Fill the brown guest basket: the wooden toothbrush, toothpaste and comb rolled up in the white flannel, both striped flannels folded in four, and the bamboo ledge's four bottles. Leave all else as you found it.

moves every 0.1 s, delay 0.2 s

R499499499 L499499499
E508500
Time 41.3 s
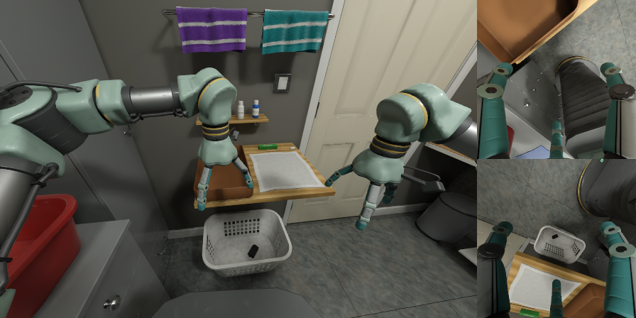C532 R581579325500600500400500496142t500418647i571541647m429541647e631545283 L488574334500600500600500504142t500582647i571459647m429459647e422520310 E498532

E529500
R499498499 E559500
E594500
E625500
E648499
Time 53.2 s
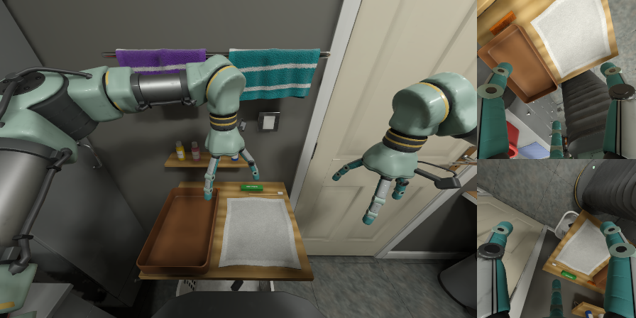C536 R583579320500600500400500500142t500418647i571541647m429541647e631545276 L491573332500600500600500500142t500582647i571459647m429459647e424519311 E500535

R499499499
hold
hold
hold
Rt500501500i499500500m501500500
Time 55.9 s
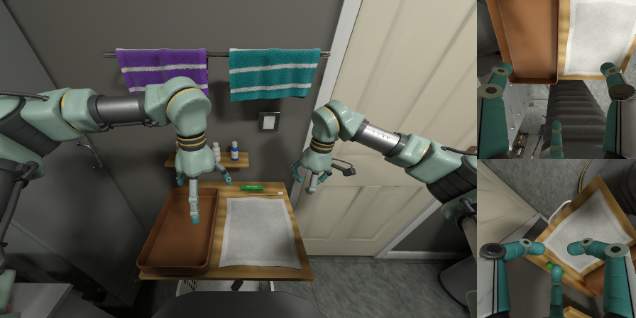C536 R559599350500600500403500477037t500473633i523513633m477513632e611555305 L475583328500600500586500552142t500582647i571459647m429459647e407529311 E500535

R486517519501495500500 L485505492500487500500
R486517519501494500500t500503499 L486505492500488500500
R487517519501495499500 L486505492500488500500
R487517519501494499500 L486505492500488500500
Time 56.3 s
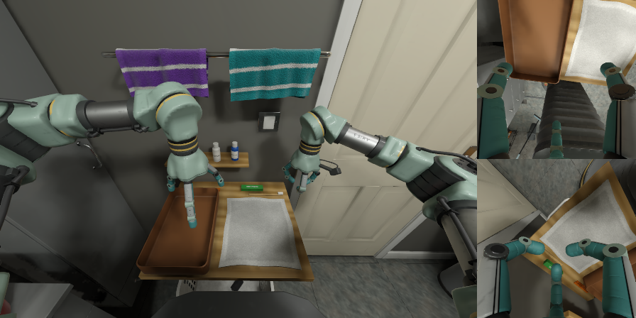C536 R554605356500600499404500472036t500472633i521512632m478513632e605558309 L470585326500600500578500563142t500582647i571459647m429459647e402530309 E500535

R488518519500495500500 L486505492500488500500
R489518519500495500500 L486505492500488500500
R489519518500495500500 L486504492500488500500
R490519518501496500500 L486504492500487500500
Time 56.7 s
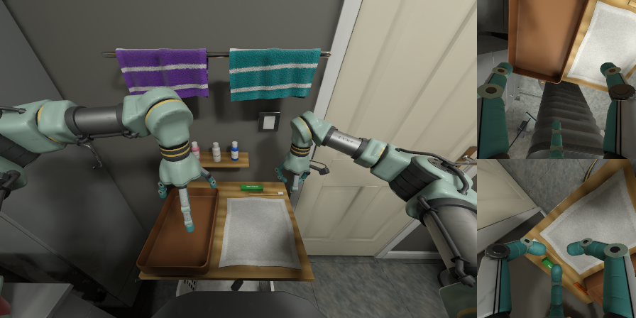C536 R551610362501600500406500467036t500474633i523513633m477513633e599560312 L467586324500600500570500571142t500582647i571459647m429459647e398533307 E500535

R490520518501496500500 L486504492500487500500
R491520518501496500500 L486505492500487500500
R491521518501496500500 L486505492500488500500
R492522518501496500500 L486505492500488500500
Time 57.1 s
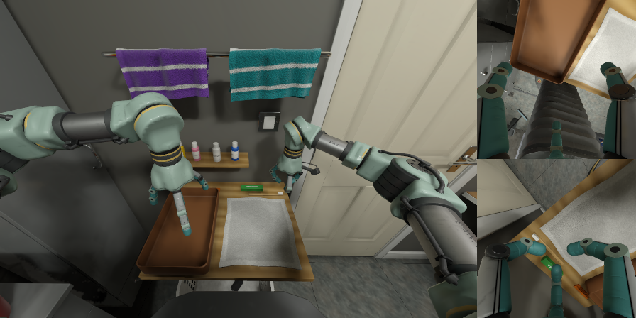C536 R547617368500600500407500462036t500474633i523513633m477513633e593563315 L462588322500600500559500581142t500582647i571459647m429459647e394534305 E500535

R492523518500496500500 L486505492500488500500
R492523518500496500500 L487505493500488500500
R493523518500496500500 L487505493500488500500
R493524517501496500500 L487505493500488500500
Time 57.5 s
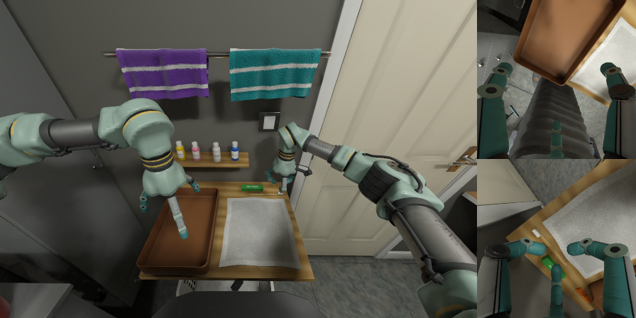C536 R545624374500600500409500458036t500474633i523513633m477513633e587566318 L458590320500600500548500588142t500582647i571459647m429459647e390537302 E500535

R494523516501496500500 L487504493500488500500
R496521514501496500500 L488504493500489500500
R497517512 L491503494500491500500
R498513509 L493502495500493500500
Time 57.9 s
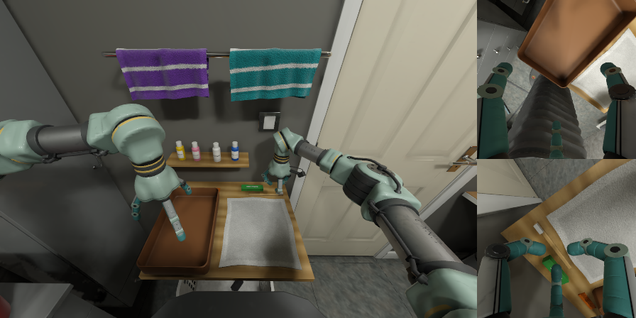C536 R543631380500600500411500454036t500474633i523513633m477513633e580570320 L454592318500600500536500593142t500582647i571459647m429459647e386539299 E500535

R499508505
hold
L500499498
hold
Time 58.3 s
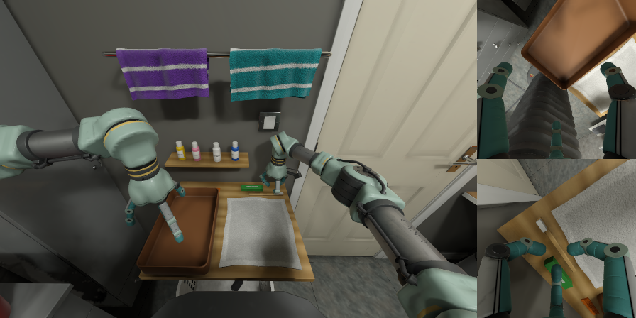C536 R542636384500600500412500452036t500474633i523513633m477513633e574572321 L451593317501600500528500596142t500582647i571459647m429459647e384540297 E500535

hold
hold
R501498498
R501497497 L501498498
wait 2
L501498498
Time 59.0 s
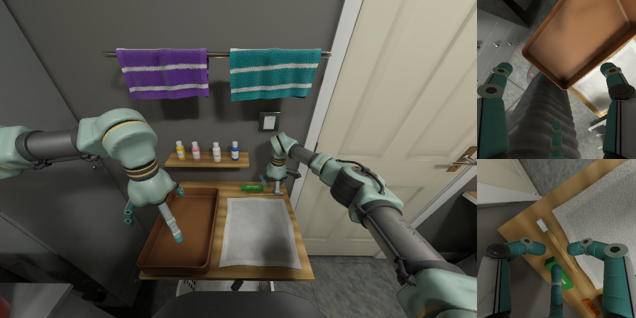C536 R542637384500600500412500452036t500474633i523513633m477513633e574572321 L451593317501600500528500596142t500582647i571459647m429459647e383540297 E500535

R501498498 L501498498
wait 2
R503504500t500501500i499500500m501500500
R505510502t500506497i493496496m507496496
R506518503t500504500i497498500m503498500
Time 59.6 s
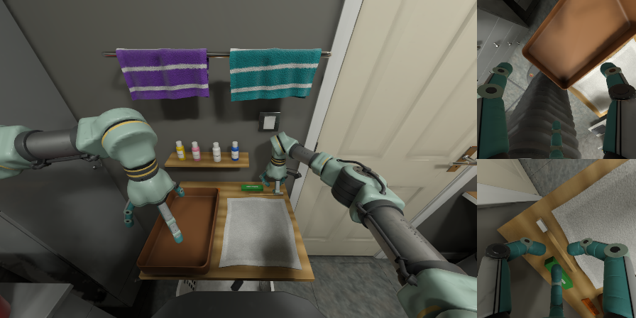C536 R542636384500600500412500452036t500474633i523513633m477513633e574572321 L451593316501600500528500596142t500582647i571459647m429459647e383540297 E500535

R506522503500499500500t500505498i493496496m507496496
R504522502t500511495i486492491m514492491
R502520501t500499500i498499500m502499500
R501516500t500496503i505503504m495503504
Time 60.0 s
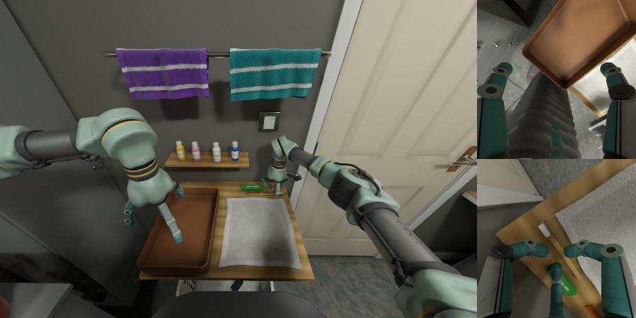C536 R543642385500600500412500452023t500479631i517510630m483510630e573575321 L451593316501600500528500596142t500582647i571459647m429459647e383540297 E500535

R501514499t500494504
R501511498
R500507498
R500504498
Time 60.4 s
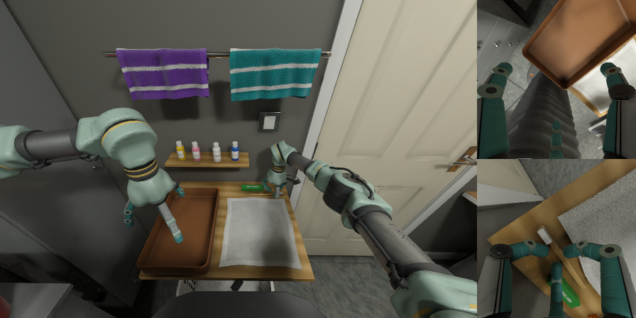C536 R544647386500600500413500452026t500478632i518510632m482510632e570578321 L451593316501600500528500596142t500582647i571459647m429459647e383540297 E500535

hold
hold
hold
hold
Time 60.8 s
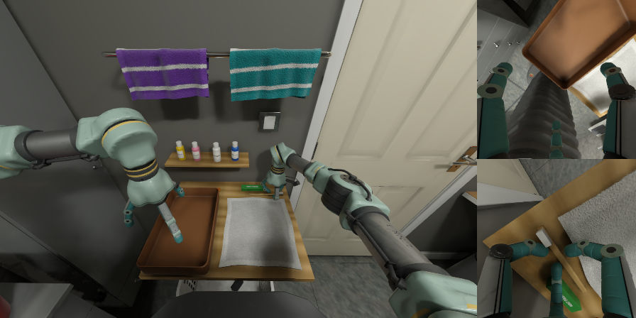C536 R544649386500600500413500451027t500478632i519511632m481511632e569579321 L451593316501600500528500596142t500582647i571459647m429459647e383540297 E500535

Rm499500501
R501500498
R501501498
R501502498
R501503498t500499501
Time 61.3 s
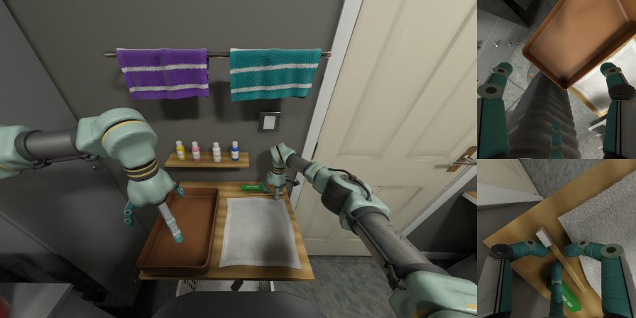C536 R544649386500600500413500451027t500478632i519511632m481511632e569579321 L451593316501600500528500596142t500582647i571459647m429459647e383540297 E500535

hold
R501503498m499500502
hold
hold
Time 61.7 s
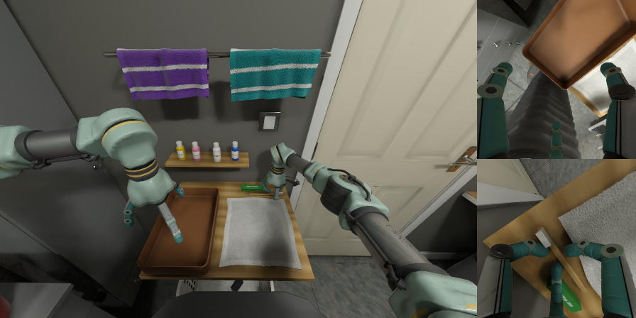C536 R544649386500600500413500452027t500478632i519511632m481511632e569579321 L451593316501600500528500596142t500582647i571459647m429459647e383540298 E500535

Rm498500503
Rm497500503
hold
Rt500506499i496498500m502498502
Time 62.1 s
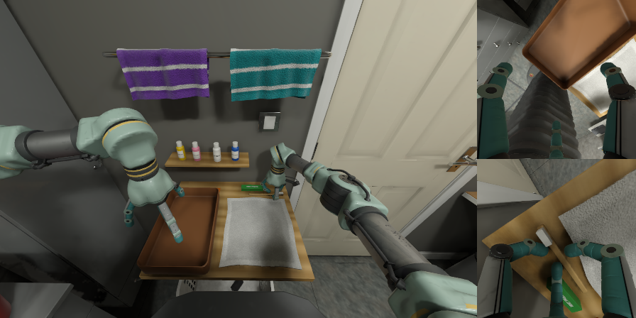C536 R543649387500600500413500451027t500478633i519511632m483511631e569579321 L451593316501600500528500596142t500582647i571459647m429459647e384540298 E500535

hold
R503502497t500505500m503498502
R504502497t500499500i496497500m503498501
Ri496497500m502498502
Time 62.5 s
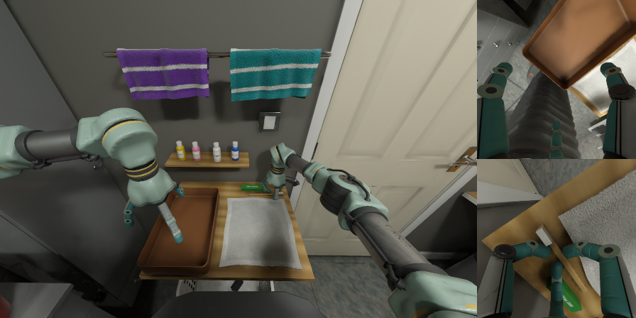C536 R543649387500600500413500451020t500482632i516510632m485509631e569579321 L451593316501600500528500596142t500582647i571459647m429459647e384540298 E500535

R504501497m502498502
R504501497i501500500m502498502
Ri501500500m502498502
Rm503498502
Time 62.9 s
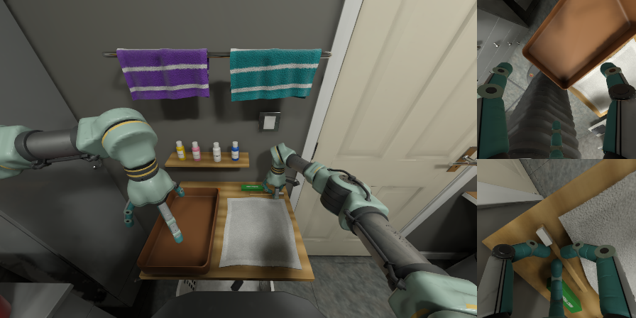C536 R544649386500600500413500451015t500481632i513508633m489507631e569579321 L451593316501600500528500596142t500582647i571459647m429459647e384540297 E500535

hold
R503501497m502498502
Rm503498502
hold
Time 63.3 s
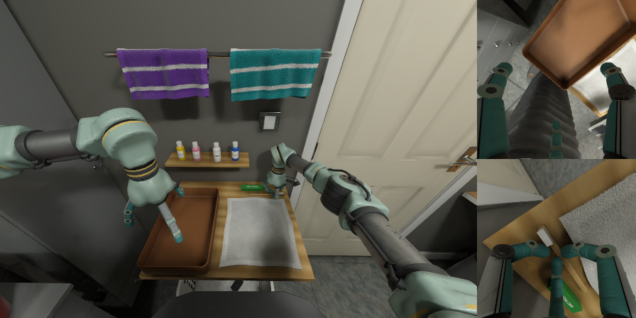C536 R544649386500600500413500451013t500481632i514508633m493505631e569579321 L451593316501600500528500596142t500582647i571459647m429459647e384540297 E500535

Rm503498501
Rt500503499i497498498m500500499
Rt500505498i494497497m502499498
hold
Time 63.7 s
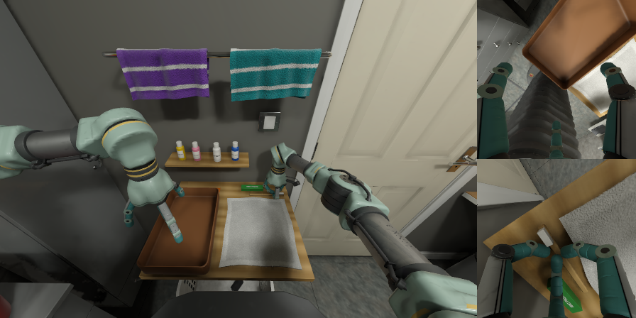C536 R544649386500600500413500451010t500481632i514508633m496502631e569579321 L451593316501600500528500596142t500582647i571459647m429459647e384540297 E500535

Rm501499500
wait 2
R500492496t500502499i498498499
R499484495500502500500t500499500i499500500
R498481495500508500500t500498500i501501500m499501500
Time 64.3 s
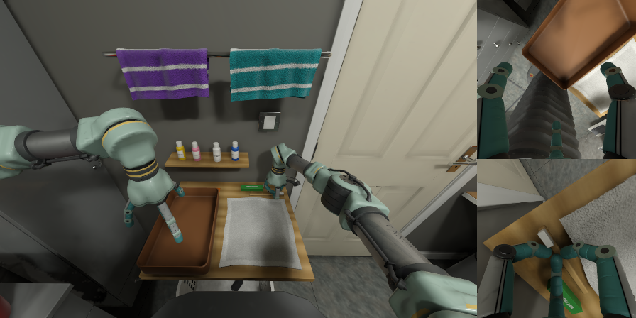C536 R544650386500600500413500451007t500483632i513508632m498501630e569579321 L451593316501600500528500596142t500582647i571459647m429459647e383540297 E500535

R497482495500515500500t500496500i503502500m497502500
R497487495500520500500t500492500i508504500m486508501
R497490496500523500500t500495500i506503500m485509502
R498493496500523500500t500498501m487507503
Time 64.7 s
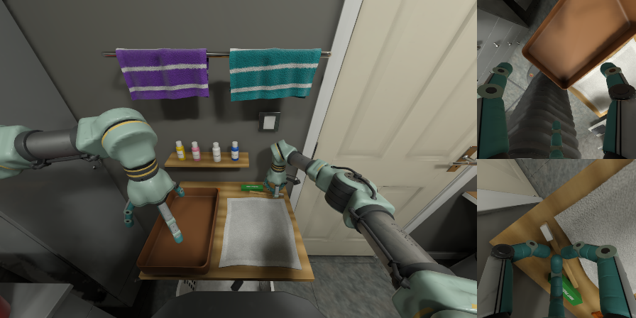C536 R543645385501600500409501459011t500480632i514509632m496503630e571577320 L451593316501600500528500596142t500582647i571459647m429459647e383540297 E500535

R498495497500524501500i502501501m493504502
R498496497501523501500
R498498497500524500500
R498498497500524500500m499501500
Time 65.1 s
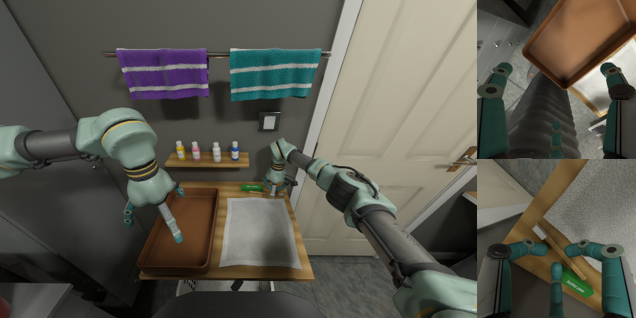C536 R542643385500600500402500482029t500476633i519512632m482511632e572577321 L451593316501600500528500596142t500582647i571459647m429459647e383540297 E500535

R497499497500524500500
R497499498500524500500
R497500498500523500500e491508499
R498501498500523500500
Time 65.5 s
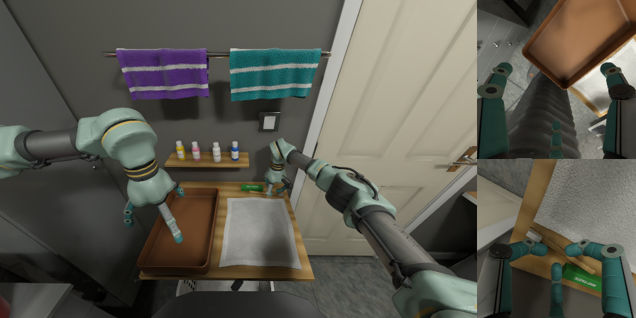C536 R542643384500600500400500508030t500477633i520512633m480512632e572577320 L451593316501600500528500596142t500582647i571459647m429459647e383540297 E500535

R498502497500523500500
R499503497500524500500
R498503498501523500500e494500501
R499505498501519500500
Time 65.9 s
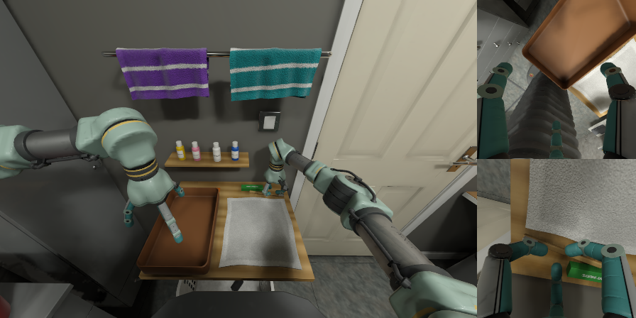C536 R541644384500600500404500529030t500477633i520512633m480512632e571579320 L451593316501600500528500596142t500582647i571459647m429459647e383540297 E500535

R500507498501514500500
R501509498
R501513498
R501512499
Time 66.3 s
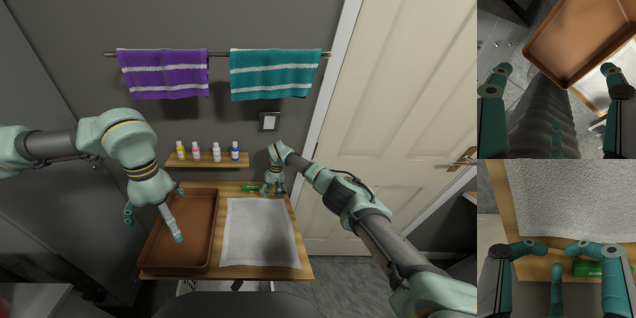C536 R540646384501600500413500550030t500477633i520512633m480512632e571580320 L451593316501600500528500596142t500582647i571459647m429459647e383540297 E500535

R500511498
R500506498
hold
R501500498500500500500
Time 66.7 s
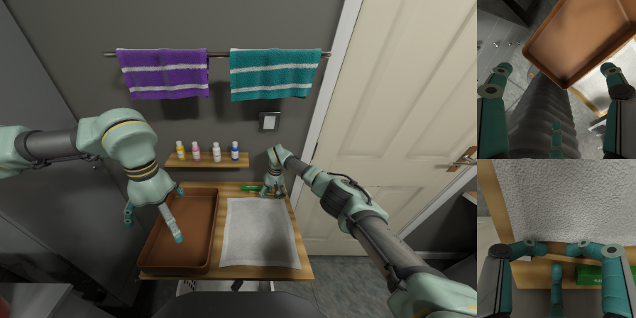C536 R540650384500600500414500552030t500477633i520512633m480512632e569582320 L451593316501600500528500596142t500582647i571459647m429459647e383540297 E500535

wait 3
R501499499
R501500500
hold
hold
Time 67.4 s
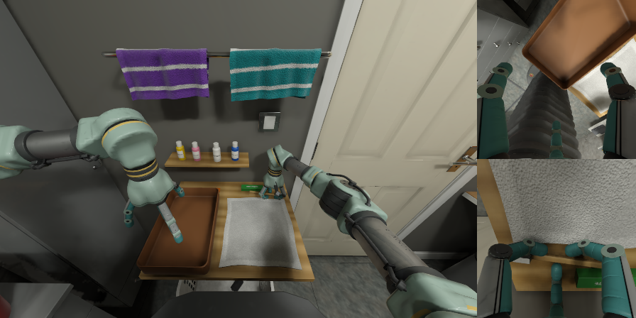C536 R540651384501600500414500552030t500477633i520512633m480512632e569583320 L451593316501600500528500596142t500582647i571459647m429459647e383540297 E500535

hold
hold
Rt500506500i496497500m504497500
hold
Ri496497500
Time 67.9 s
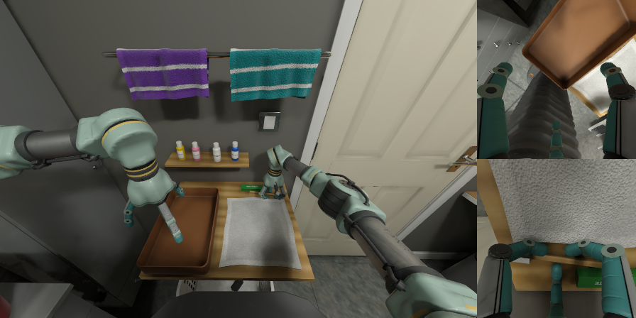C536 R540651385500600500414500552030t500477633i520511633m480512632e568583320 L451593316501600500528500596142t500582647i571459647m429459647e383540297 E500535

Rt500504500i496498500m504498500
Ri496498500m499500500
Rt500504500i496498500m499501500
Rt500504500i495498500
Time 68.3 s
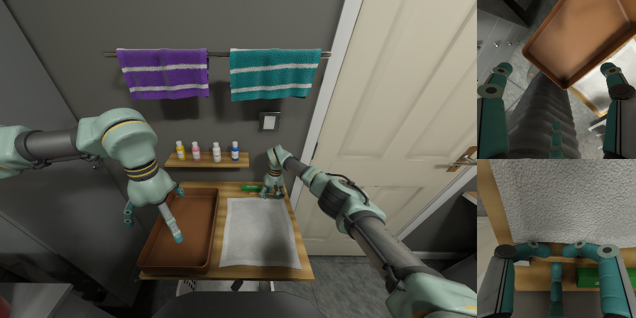C536 R540651385501600500414500552019t500483633i515508633m484509633e568583320 L451593316501600500528500596142t500582647i571459647m429459647e383540297 E500535

Rt500504500i495498500
Rt500504500i496498500
Rt500505500i495498500
Rt500499500i495498500
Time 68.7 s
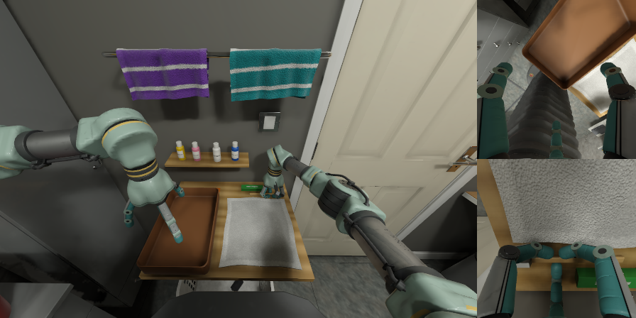C536 R540651385501600500414500552014t500487633i511506633m483510633e568583320 L451593316501600500528500596142t500582647i571459647m429459647e383540297 E500535

Ri495498500
Ri495497500
Ri495497500m501500500
Ri495497500
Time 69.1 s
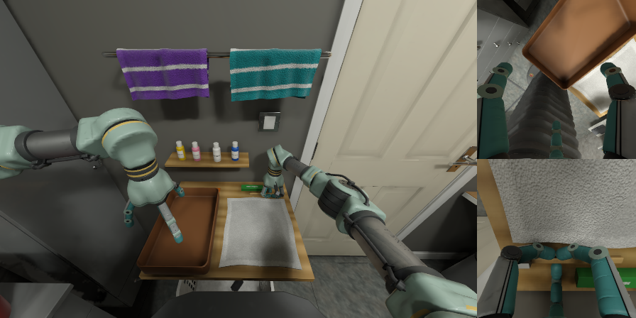C536 R540651385500600500414500552011t500489633i507504633m482510633e568583320 L451593316501600500528500596142t500582647i571459647m429459647e383540297 E500535

Rt500501499i498500498m502499499
Rt500503498i496499496m505497497
Rt500504497i495499495m506497496
Rt500503498m506497497
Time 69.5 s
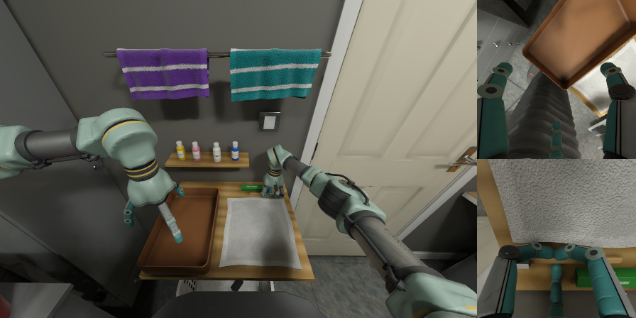C536 R540651385500600500414500552010t500487633i504501634m481511633e568583320 L451593316501600500528500596142t500582647i571459647m429459647e384540297 E500535

Rt500501500i497500498m503499499
Rt500501499i496499497m504498498
Rt500502499i495499497m505498498
hold
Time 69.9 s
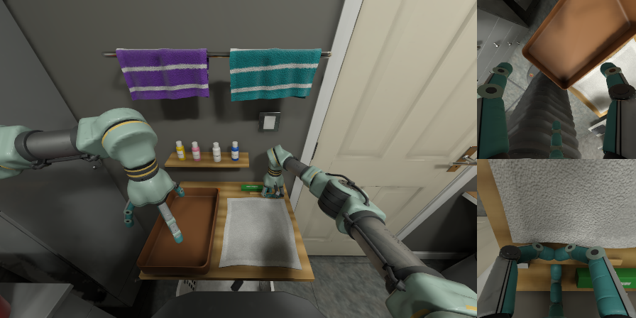C536 R540651385501600500414500552008t500489631i505501632m482510632e568583320 L451593316501600500528500596142t500582647i571459647m429459647e383540297 E500535

hold
R501495498
R501491498
R501487498
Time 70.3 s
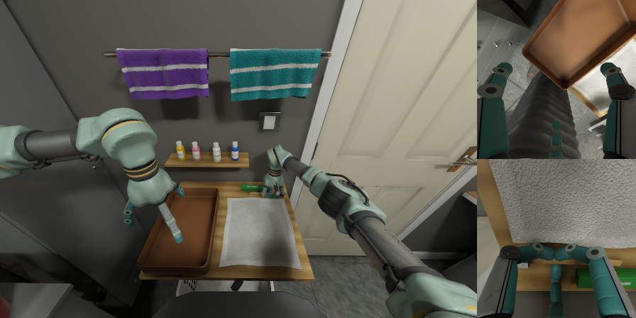C536 R540651385501600500414500552008t500489631i505501632m482510632e568583320 L451593316501600500528500596142t500582647i571459647m429459647e383540297 E500535

R500486498
R500485498
R500486498
R501489498
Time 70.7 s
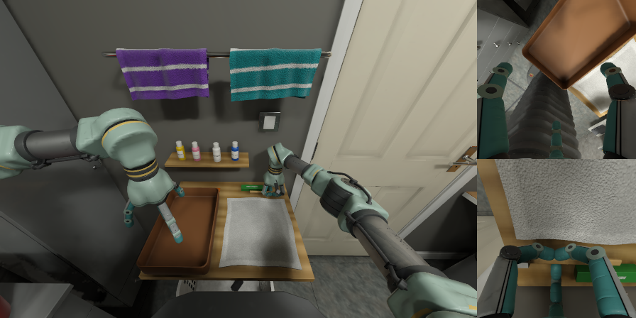C536 R540648385501600500414500552008t500489631i505501632m482510632e569581320 L451593316501600500528500596142t500582647i571459647m429459647e383540297 E500535

hold
hold
hold
hold
